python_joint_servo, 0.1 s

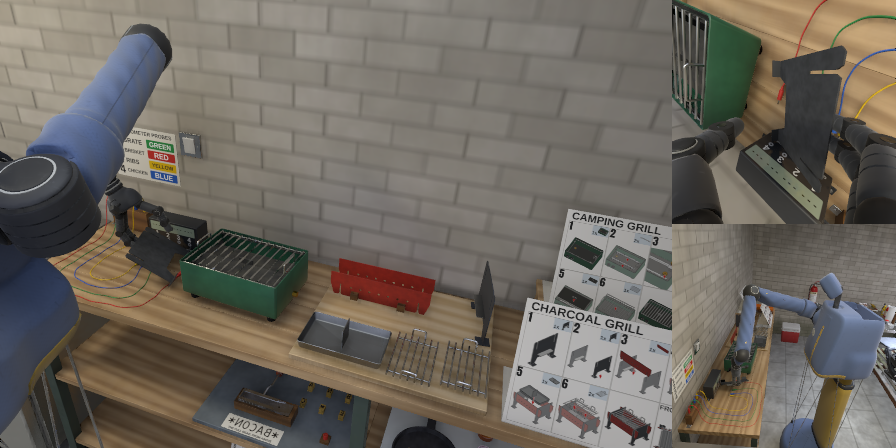R joints 109 -6 -134 96 -74 14 85, 719 -17 138, 7 -50 -86, -12 85 -51, 106, tips 0 -65 177, 15 64 177, -15 63 178. Torso joints 854. Base. Camera -522 -771 932, 87 10 -48, 15 -99 5
arm.servo_j([1.907, -0.111, -2.336, 1.670, -1.298, 0.242, 1.477])
arm.gripper.move(0.106)
arm.move_thumb(0.000, -0.065, 0.177)
arm.move_index(0.015, 0.064, 0.177)
arm.move_middle(-0.015, 0.063, 0.178)
torso.move(0.854)
base.move(0.000, 0.000, 0.000)

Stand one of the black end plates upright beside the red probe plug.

arm.servo_j([1.925, -0.087, -2.333, 1.690, -1.301, 0.244, 1.466])
arm.gripper.move(0.104)
arm.move_thumb(0.000, -0.066, 0.177)
arm.move_index(0.015, 0.062, 0.178)
arm.move_middle(-0.015, 0.060, 0.178)
